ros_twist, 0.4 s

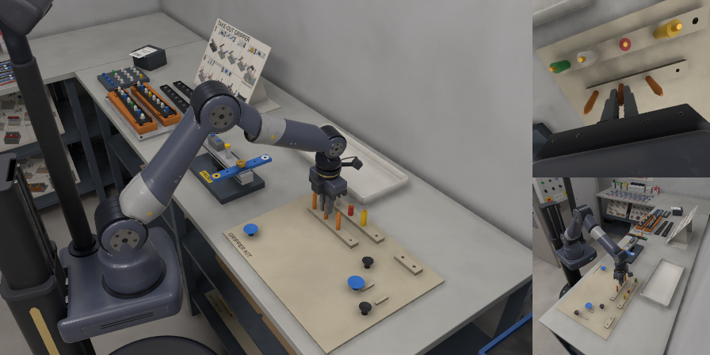R 612 37 58, 0 0 -100, 26 -97 0, 11. Camera 144 -961 972, 23 77 -59, 95 -30 -3

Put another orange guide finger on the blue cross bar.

twist: {linear: {x: -0.005, y: 0.008, z: 0.090}, angular: {x: 0.00, y: 0.00, z: 0.00}}
gripper: {position: 0.000}
